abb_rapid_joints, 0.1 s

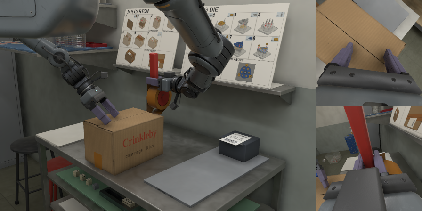R joints 46 25 -59 47 -15 45 39, 701 -107 291, 50 87 0, 87 -50 3, 27. L joints 78 26 -120 83 -17 15 -119, 497 2 183, 1 -67 -74, -100 -2 0, 80. Torso joints 662. Base. Camera -538 -411 525, 94 21 -26, 22 -98 1
T_ROB_R: MoveAbsJ [46.4,25.4,-59.1,46.6,-15.4,44.8,39.3], vmax, fine, tool0;
T_ROB_R: g_MoveTo 26.9;
T_ROB_L: MoveAbsJ [77.6,26.2,-120.5,83.0,-16.6,15.0,-118.8], vmax, fine, tool0;
T_ROB_L: g_MoveTo 80.4;
Set_torso [662.2];
Set_base [0.0,0.0,0.0];

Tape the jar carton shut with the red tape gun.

T_ROB_R: MoveAbsJ [45.8,26.6,-57.9,49.9,-16.5,43.2,40.8], vmax, fine, tool0;
T_ROB_R: g_MoveTo 0.3;
T_ROB_L: MoveAbsJ [77.1,25.9,-120.7,82.8,-16.5,14.8,-118.9], vmax, fine, tool0;
T_ROB_L: g_MoveTo 80.2;
